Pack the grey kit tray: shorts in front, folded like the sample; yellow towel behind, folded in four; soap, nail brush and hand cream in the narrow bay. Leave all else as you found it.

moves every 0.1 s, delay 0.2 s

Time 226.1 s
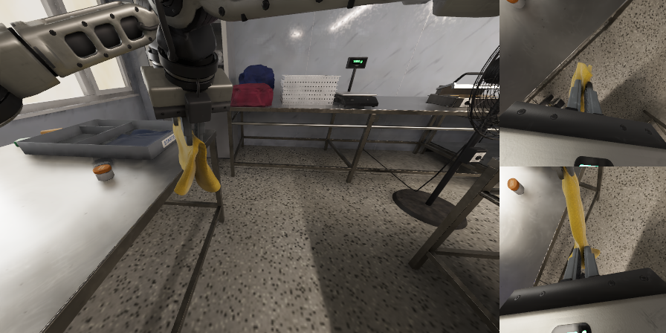C530 R472530327476588542587500550008e550485271 L452531361488597521587500550008e415504297 E510530

B553500502
B556500502
B559500502
B561500502
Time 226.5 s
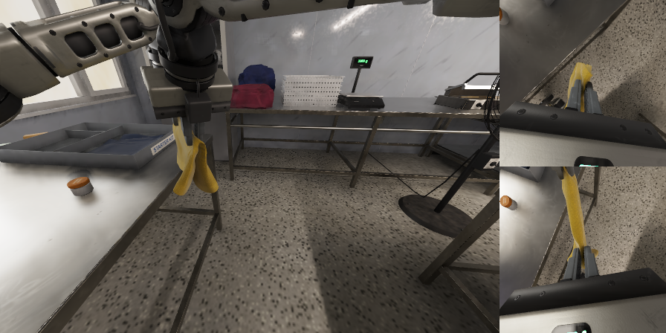C530 R472530327476588542587500550008e550485274 L452531361488597521587500550008e415504299 E510530

B564500502
B566500502
B569501503
B571501503
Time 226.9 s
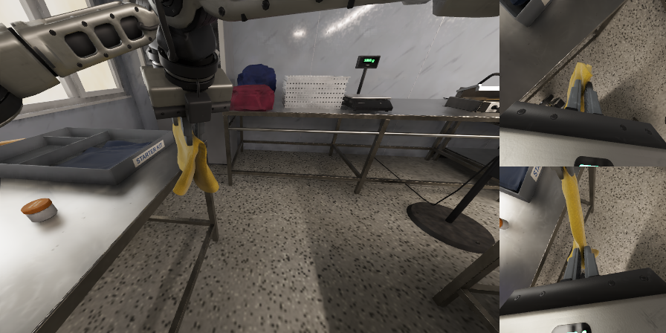C530 R472530327476588542587500550008e550485270 L452531361488597521587500550008e415504295 E510530

B572500503
B573500502
B575500503
B576500503
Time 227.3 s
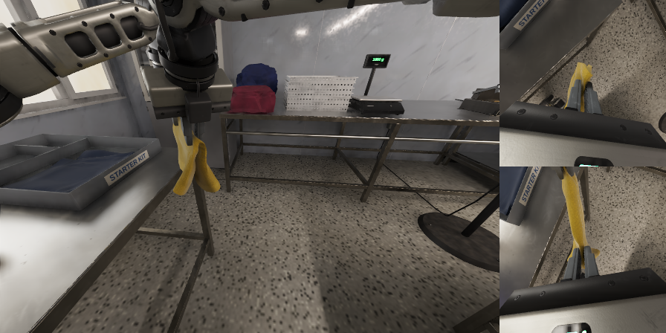C530 R472530327476588542587500549008e550485274 L452531361488597521587500550008e415504299 E510530

B577500503
B577500502
B578500503
B578500503
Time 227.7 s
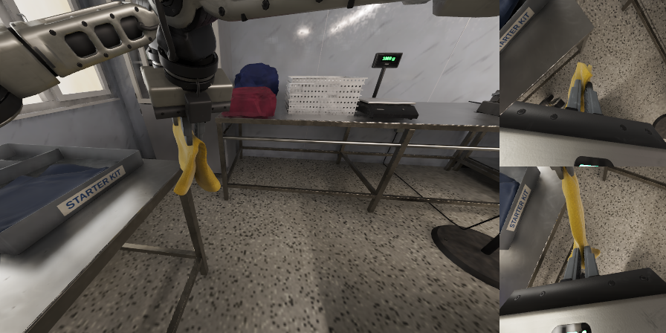C530 R472530327476588542587500549008e550485274 L452531361488597521587500550008e415504299 E510530

B577500503
B577501503
B576501503
B575500503
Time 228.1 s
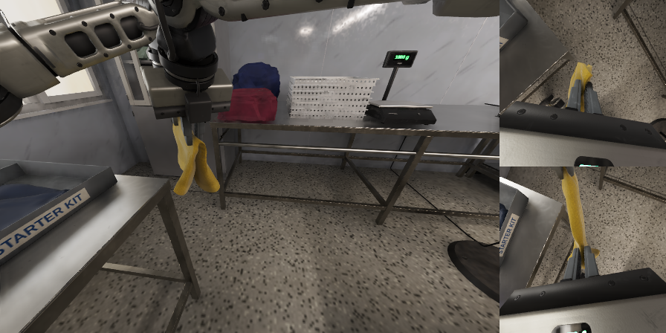C530 R472530327476588542587500549008e550485274 L452531361488597521587500550008e415504299 E510530

B574500503
B573500503
B571500502
B569500502
